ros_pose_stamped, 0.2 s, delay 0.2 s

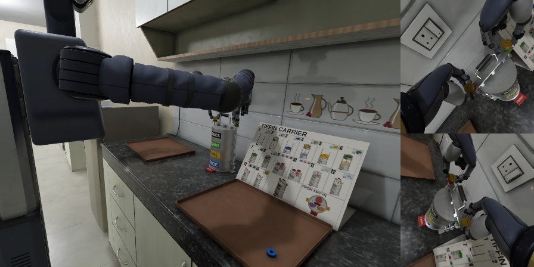R 701 -108 265, 0 0 -100, 70 72 0, 18, tips 12 30 124, 24 61 125, 6 64 125, -10 40 63, -21 39 57. L 706 49 265, 0 0 -100, -94 35 0, 18, tips 17 -30 124, 23 -64 125, 5 -62 124, -10 -40 63, -21 -39 57. Base. Camera -26 -743 426, 61 76 -23, 78 -62 4
right_pose: {position: {x: 0.7011, y: -0.1076, z: 0.2647}, orientation: {x: -0.377, y: -0.926, z: 0.001, w: 0.002}}
right_gripper: {position: 0.0181}
right_thumb: {thumb_x: 0.0120, thumb_y: 0.0298, thumb_z: 0.1241}
right_index: {index_x: 0.0239, index_y: 0.0615, index_z: 0.1248}
right_middle: {middle_x: 0.0062, middle_y: 0.0643, middle_z: 0.1249}
right_ring: {ring_x: -0.0095, ring_y: 0.0398, ring_z: 0.0634}
right_little: {little_x: -0.0207, little_y: 0.0394, little_z: 0.0569}
left_pose: {position: {x: 0.7060, y: 0.0486, z: 0.2654}, orientation: {x: -0.572, y: 0.820, z: 0.000, w: 0.002}}
left_gripper: {position: 0.0182}
left_thumb: {thumb_x: 0.0173, thumb_y: -0.0299, thumb_z: 0.1239}
left_index: {index_x: 0.0234, index_y: -0.0640, index_z: 0.1254}
left_middle: {middle_x: 0.0053, middle_y: -0.0621, middle_z: 0.1241}
left_ring: {ring_x: -0.0096, ring_y: -0.0401, ring_z: 0.0634}
left_little: {little_x: -0.0206, little_y: -0.0390, little_z: 0.0567}
base: {forward: 0.0000, left: 0.0000, turn_left: 0.000}

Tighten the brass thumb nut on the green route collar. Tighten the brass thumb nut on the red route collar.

right_pose: {position: {x: 0.7024, y: -0.1082, z: 0.2654}, orientation: {x: -0.473, y: -0.881, z: 0.003, w: 0.000}}
right_gripper: {position: 0.0027}
right_thumb: {thumb_x: 0.0199, thumb_y: 0.0576, thumb_z: 0.1134}
right_index: {index_x: 0.0217, index_y: 0.0509, index_z: 0.1214}
right_middle: {middle_x: 0.0053, middle_y: 0.0497, middle_z: 0.1189}
right_ring: {ring_x: -0.0095, ring_y: 0.0398, ring_z: 0.0593}
right_little: {little_x: -0.0201, little_y: 0.0405, little_z: 0.0534}
left_pose: {position: {x: 0.7068, y: 0.0483, z: 0.2653}, orientation: {x: -0.481, y: 0.877, z: 0.000, w: -0.002}}
left_gripper: {position: 0.0025}
left_thumb: {thumb_x: 0.0166, thumb_y: -0.0593, thumb_z: 0.1124}
left_index: {index_x: 0.0210, index_y: -0.0455, index_z: 0.1184}
left_middle: {middle_x: 0.0059, middle_y: -0.0502, middle_z: 0.1194}
left_ring: {ring_x: -0.0096, ring_y: -0.0400, ring_z: 0.0593}
left_little: {little_x: -0.0205, little_y: -0.0393, little_z: 0.0531}
